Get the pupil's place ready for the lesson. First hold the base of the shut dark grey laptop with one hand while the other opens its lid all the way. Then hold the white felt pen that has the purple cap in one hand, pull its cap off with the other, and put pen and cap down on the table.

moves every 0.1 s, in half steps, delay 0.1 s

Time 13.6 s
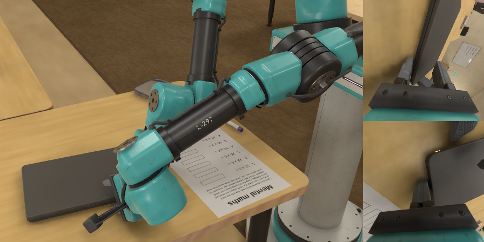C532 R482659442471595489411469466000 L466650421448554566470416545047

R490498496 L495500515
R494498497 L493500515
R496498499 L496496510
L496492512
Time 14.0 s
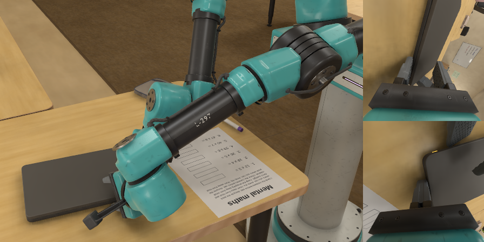C532 R480659442472595489411469466000 L465650423448555566470416546048

R496500497 L498488512
L498482510
L499476508
R496498497 L498470510
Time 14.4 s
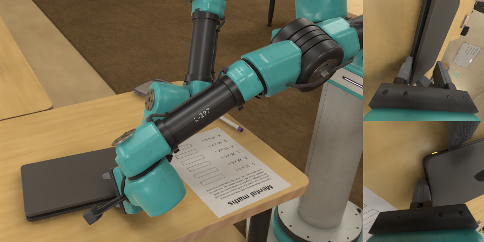C532 R480659442472595489411469466000 L465648424448555566470416546049

L498466512
L498462512
L496462512
L496464512
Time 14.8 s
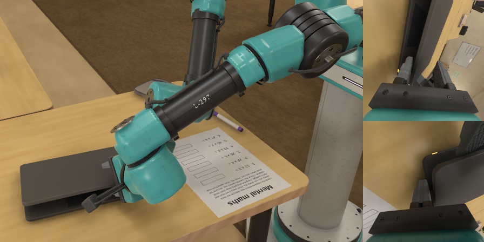C532 R480659442472595489411469466000 L465641426448555566470416546048

L497476508
hold
hold
R498496500496500512500 L500498502
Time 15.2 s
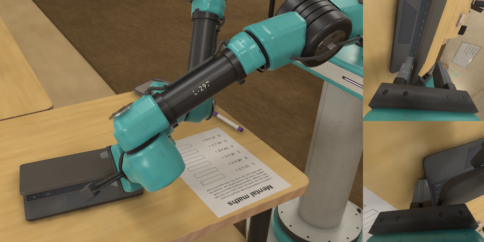C532 R480659442472595489411469466000 L465637427448555566470416546048

R498492500492500521500
R500488500490500525500
R501488496489500527500 L498500500
R501492494487500530500 L496502499
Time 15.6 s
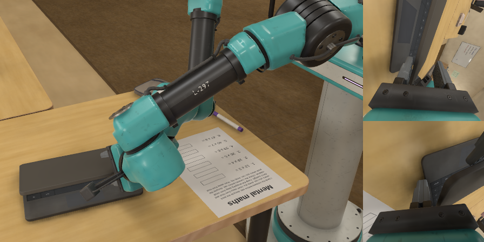C532 R479657442457589484417455468000 L465637427448554566470416546048

R496494485487500530500 L496504501
R494496477487500530500 L495504503
R492496472486498532500 L497504504
R490494474486498532500 L497504504
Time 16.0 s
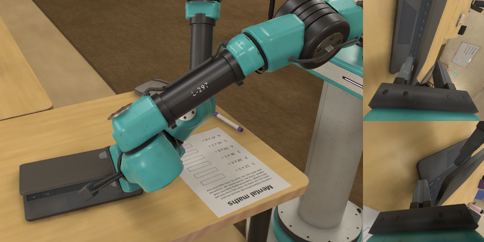C532 R479656439440577478428436472000 L464637427448554566470416545048

R492494474486500532500 L497504504
R494496477487500530500 L498502502
R496504485493500519500 L498502502
R499508496497500506500 L497504504
